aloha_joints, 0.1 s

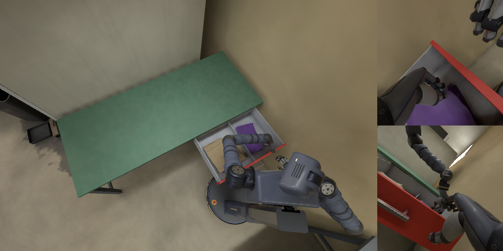R joints -59 45 -4 120 10 25 10, 257 -218 814, 55 37 -75, 61 42 67, 75, tips 15 2 124, 21 91 125, 4 92 125, -13 92 122, -27 90 109. L joints 53 2 -91 78 46 -55 17, 418 -150 752, -7 16 -98, -40 90 18, 0, tips 18 -38 126, 27 -52 126, 5 -53 127, -12 -47 122, -28 -49 109. Torso joints 722. Base. Camera -49 484 2183, 38 2 -92, 8 -100 1
[0.922, 0.029, -1.591, 1.362, 0.802, -0.962, 0.293, 0.00, 0.018, -0.038, 0.126, 0.027, -0.052, 0.126, 0.005, -0.053, 0.127, -0.012, -0.047, 0.122, -0.028, -0.049, 0.109, -1.031, 0.788, -0.068, 2.091, 0.167, 0.437, 0.175, 0.78, 0.015, 0.002, 0.124, 0.021, 0.091, 0.125, 0.004, 0.092, 0.125, -0.013, 0.092, 0.122, -0.027, 0.090, 0.109, 0.722, 0.000, 0.000, 0.000]

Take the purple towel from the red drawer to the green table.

[0.913, 0.084, -1.571, 1.460, 0.739, -0.974, 0.380, 0.00, 0.017, -0.065, 0.114, 0.020, -0.037, 0.120, 0.005, -0.044, 0.122, -0.012, -0.047, 0.122, -0.028, -0.050, 0.109, -1.031, 0.788, -0.068, 2.092, 0.167, 0.436, 0.174, 0.78, 0.015, 0.002, 0.124, 0.021, 0.092, 0.125, 0.004, 0.092, 0.125, -0.013, 0.092, 0.122, -0.028, 0.094, 0.107, 0.722, 0.000, 0.000, 0.000]
